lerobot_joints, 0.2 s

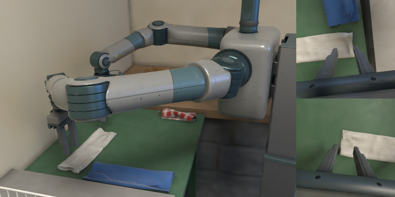R joints 96 -4 -104 72 -79 76 -114, 621 141 92, -1 4 -100, -13 99 4, 44. L joints 102 61 -111 100 -85 77 -135, 588 413 92, 0 -4 -100, -12 99 -4, 44. Torso joints 745. Base. Camera -139 1121 694, 44 -81 -39, -88 -46 -4
{"right_j1.pos": 95.7, "right_j2.pos": -3.6, "right_j3.pos": -103.7, "right_j4.pos": 71.9, "right_j5.pos": -79.1, "right_j6.pos": 76.4, "right_j7.pos": -113.8, "right_grip.pos": 34, "left_j1.pos": 101.7, "left_j2.pos": 61.0, "left_j3.pos": -110.6, "left_j4.pos": 100.5, "left_j5.pos": -84.6, "left_j6.pos": 77.2, "left_j7.pos": -135.1, "left_grip.pos": 35, "t1.pos": 745.5, "forward.pos": 0.0, "left.pos": 0.0, "turn_left.pos": 0.0}

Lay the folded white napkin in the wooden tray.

{"right_j1.pos": 92.7, "right_j2.pos": -3.9, "right_j3.pos": -105.1, "right_j4.pos": 70.9, "right_j5.pos": -81.3, "right_j6.pos": 73.8, "right_j7.pos": -114.5, "right_grip.pos": 34, "left_j1.pos": 99.3, "left_j2.pos": 60.1, "left_j3.pos": -113.0, "left_j4.pos": 98.2, "left_j5.pos": -86.0, "left_j6.pos": 72.8, "left_j7.pos": -136.4, "left_grip.pos": 35, "t1.pos": 743.1, "forward.pos": 0.0, "left.pos": 0.0, "turn_left.pos": 0.0}
